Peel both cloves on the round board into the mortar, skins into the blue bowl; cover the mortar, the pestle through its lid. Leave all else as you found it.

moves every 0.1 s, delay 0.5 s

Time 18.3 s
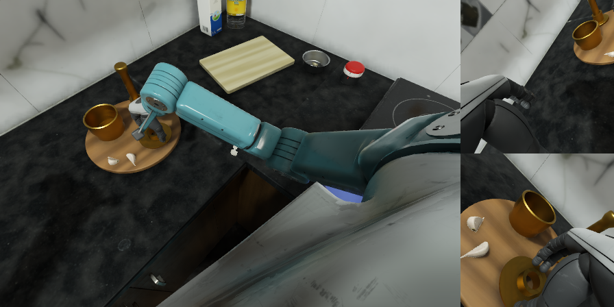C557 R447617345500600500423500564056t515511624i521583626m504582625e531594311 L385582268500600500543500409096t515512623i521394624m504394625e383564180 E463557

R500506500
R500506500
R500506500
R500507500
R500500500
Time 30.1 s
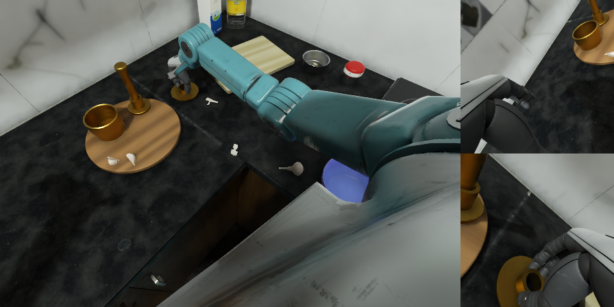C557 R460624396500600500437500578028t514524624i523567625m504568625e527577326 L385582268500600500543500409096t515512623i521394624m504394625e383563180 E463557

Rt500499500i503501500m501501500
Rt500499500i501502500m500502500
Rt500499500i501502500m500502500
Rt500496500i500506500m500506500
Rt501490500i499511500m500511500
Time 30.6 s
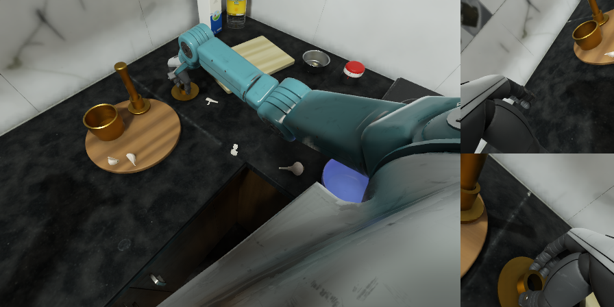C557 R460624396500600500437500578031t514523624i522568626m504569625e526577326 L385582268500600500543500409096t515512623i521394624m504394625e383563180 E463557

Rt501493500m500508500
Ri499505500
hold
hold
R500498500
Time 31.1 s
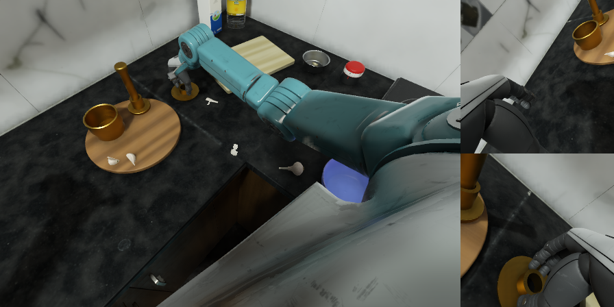C557 R460624396500600500437500578040t514519624i523573626m504574626e526577326 L385582268500600500543500409096t515512623i521394624m504394625e383563180 E463557

R500490500
R500482498
R501477488
R501477478
R502481475
R501486478
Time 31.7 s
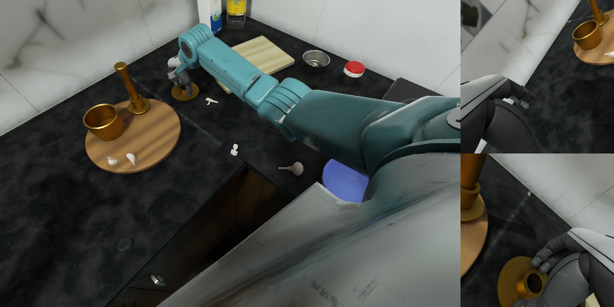C557 R460623396500600500437500578052t515513624i522580626m504580626e526577326 L385582268500600500543500409096t515512623i521394624m504394625e383563180 E463557

R501493486
hold
hold
hold
hold
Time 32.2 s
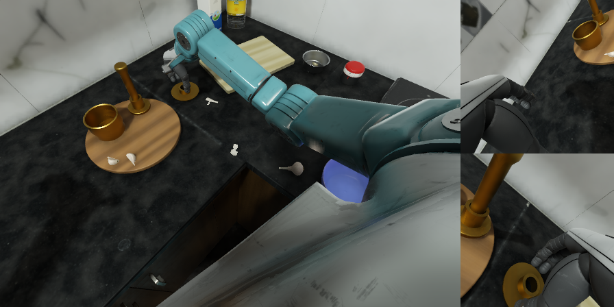C557 R461612387500600500437500578052t515513624i522580626m504580626e532581325 L385582268500600500543500409096t515512623i521394624m504394625e383563180 E463557

Ri499500500
Rt501497500i499504500m500495498
Rt500490501i497512501m501479488
Rt500481500i496520499m502467469
Rt500479499i495520498m502472460
Rt501485498m502486468
Rm501496484
Rm500498493
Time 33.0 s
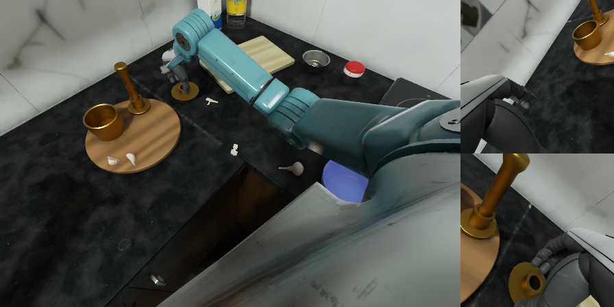C557 R461611385500600500437500578053t515511625i521583626m504576624e532582325 L385582268500600500543500409096t515512623i521394624m504394625e383563180 E463557

Rm500500495
Rm500501496
hold
R499500498t500507502i500492502m500500499 L501501502t500498501i500502501m500503500
R495498491501499499500t500513502i500486502 L506508509500503500500t500495501i500503501m500502500
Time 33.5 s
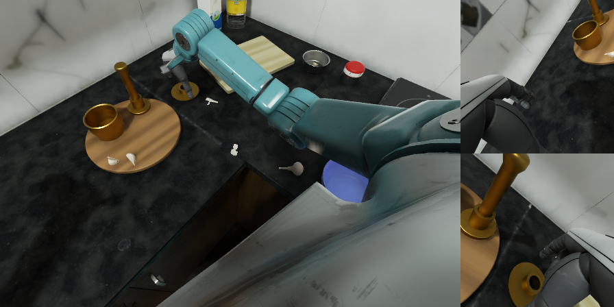C557 R461611385500600500437500578071t515488623i515605624m506544580e532582325 L385582268500600500543500409096t515512623i521394624m504394625e383563180 E463557

R490498481501498499500t500515500i500484497 L512516519500506500500t500480504i500513503m500507501
R484498468502496498500t499511497i500489493 L517524528500508500500t500498501i500505501m500504500
R479500457502494497500t499508492i500490486 L521529534500509500500t500498500i500506500m500508500
R477500452503493497500t500510486i501491486 L523532537500511500500t500496499i500507499m500511500
R476500450503493497500t501510485i500496492 L523531537500511500500t500493499i500508499m500512500
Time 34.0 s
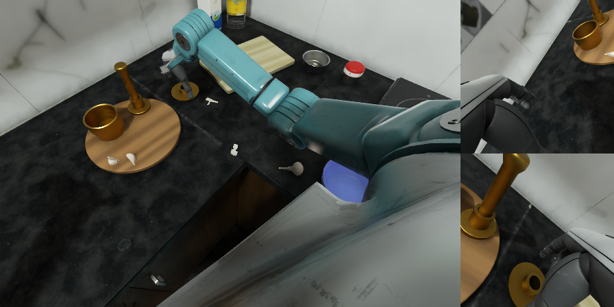C557 R460611385500600500437500578066t516491624i515600625m506544575e532582324 L385583269500600500542500409096t515511623i521395625m504395625e383565182 E463557

R476500450503494497500t500505491i500498495e489506488 L520527531500509500500i500509499m500512499
R475500450503494497500t499503498i500498499e491499497 L516521524501507500500t500496499i500510500m500511500
R476500450503493497500t500508499i501491497m500500497e491493503 L509512514501504500500t500491499i500505500m500505500
R477502451503493497500t500501499i500501500m500499500e486495499 Lt500490500i500505500m500504500
R477505453503494497500m500500501 Lt500487499i500510499m500505499
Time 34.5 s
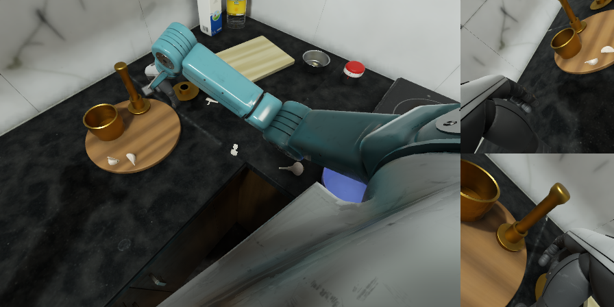C557 R451610365504600505430499572034t516512614i516578610m506544574e528587318 L395597285500600499527499404076t515499626i521409626m504408626e388576197 E463557

R479510457502494497500i499504501 Lt500499500i500502500m500502500
R486516472i500501500 Lt500495500i500503500m500502500
R495520489 Lt500502500i500496500m500499500
R499515498500499500500 Lm500499500
hold
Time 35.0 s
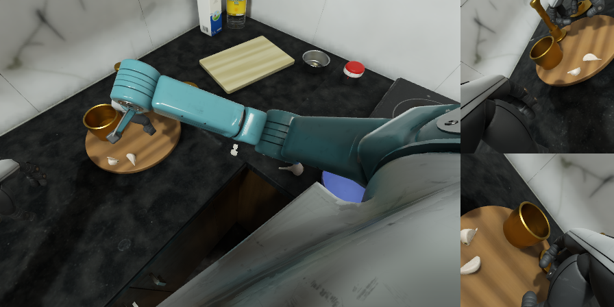C557 R440611342508599511423499564024t516519608i517573607m506543573e523586317 L401604293500600500519500402055t515489624i521419625m504419625e390579202 E463557

hold
hold
hold
R500501500
R499503500
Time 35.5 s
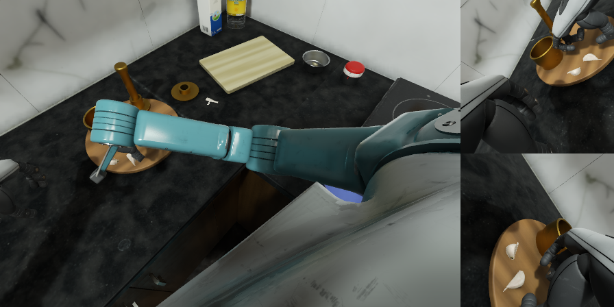C557 R434618330510598514419500559029t516516607i516578608m506544575e519589311 L401604293500600500519500402049t515485624i521421625m504421625e390579202 E463557

R499505500
R499506500
R499506500
R498506500
R498506500
R499506500
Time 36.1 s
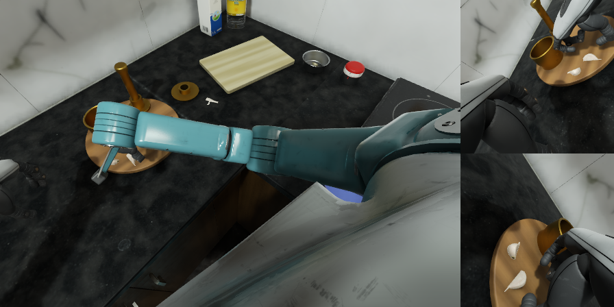C557 R433619330510598514419500559029t516516607i516578608m506544575e519589311 L401604293500600500519500402050t515486624i521421625m504421625e390579202 E463557

R500506500
R500506500
R500506500
R499506500
R499506500
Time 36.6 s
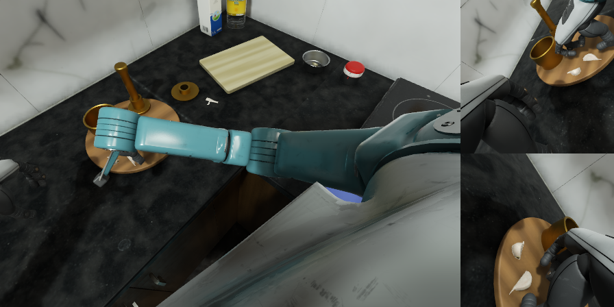C557 R433622330510598514419500559029t516516607i516578608m506544575e519590310 L401604293500600500519500402050t515486624i521421625m504421625e391579202 E463557

R500506500
R500506500
R500506501
R500506500
R500506500
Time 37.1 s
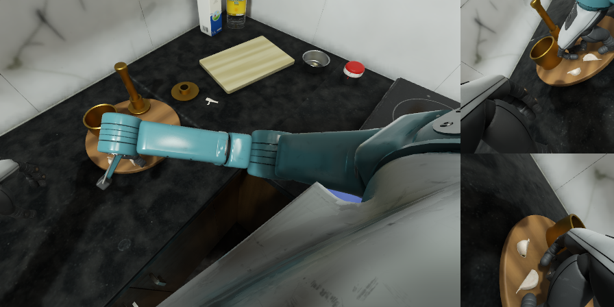C557 R433626330510598514419500559029t516516607i516578608m506544575e519591309 L401604293500600500519500402050t515486624i521421625m504421625e391579202 E463557

R500500500
hold
hold
hold
hold
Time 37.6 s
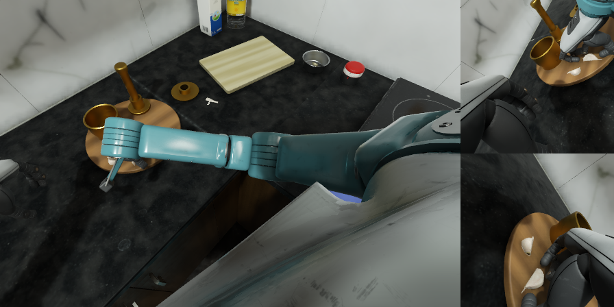C557 R432628330510598514419500559029t516516607i516577607m506544575e520591309 L401604293500600500519500402050t515486624i521421625m504421625e390579202 E463557

hold
Rt501504499i500498500
Rt501506499i500495500
hold
Ri500495500
Rt500502500i500495500
Ri500495500
Rt500496500i501495500
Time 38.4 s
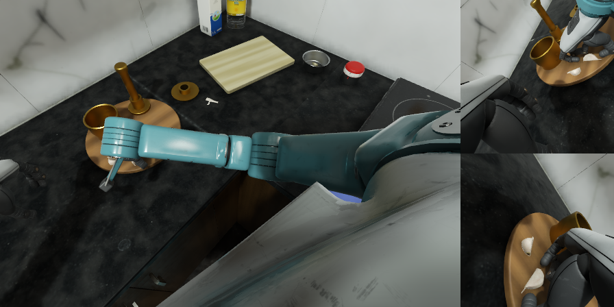C557 R432628330510598514419500559027t516518607i516577607m506544575e520591309 L401604293500600500519500402050t515486624i521421625m504421625e390579202 E463557

Ri501495500
Ri501495500
Ri500495500
Ri500496500
R500501500i500496500
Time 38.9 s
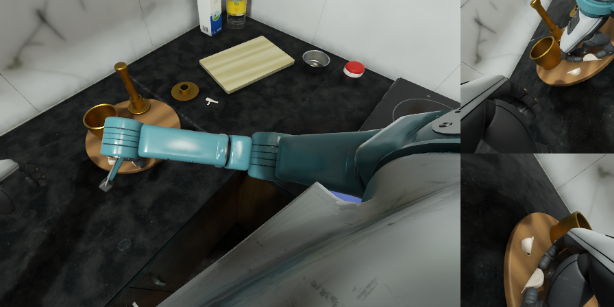C557 R432628330510598514419500559018t517523606i517569607m506544575e520591309 L401604293500600500519500402050t515486624i521421625m504421625e390579202 E463557

Ri501496500
R501502500i501496500
Rt500501500i500499500
Rt500503499i500499499m500500497
hold
